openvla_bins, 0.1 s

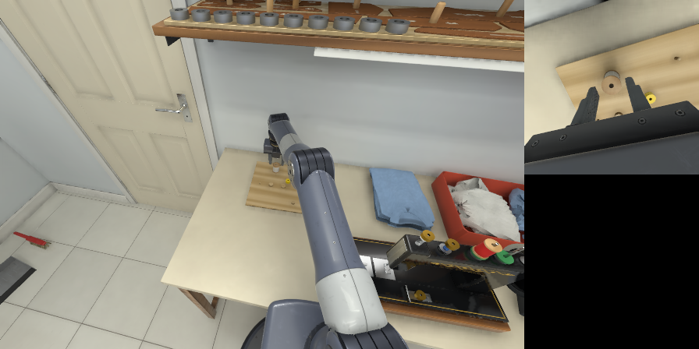R 65 -57 985, 2 59 81, 99 12 -11, 44. Base. Camera 766, 0 -67 -75

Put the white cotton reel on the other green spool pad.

128 132 132 128 128 128 102 128 128 128
